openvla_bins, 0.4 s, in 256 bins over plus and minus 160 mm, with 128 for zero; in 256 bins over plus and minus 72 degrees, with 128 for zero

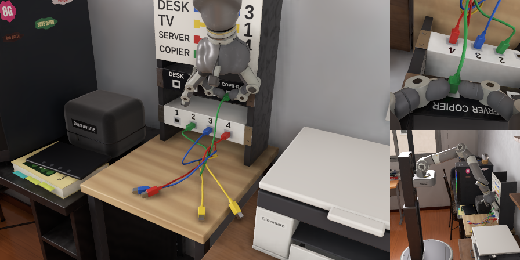R 75 -80 873, 12 62 78, -95 -17 27, 9, tips 0 -18 158, 30 94 176, 0 14 160, -30 95 176. Camera 495, 0 -90 -44

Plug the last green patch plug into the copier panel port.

128 128 127 128 128 128 25 128 117 132 128 128 128 128 145 135 128 128 128
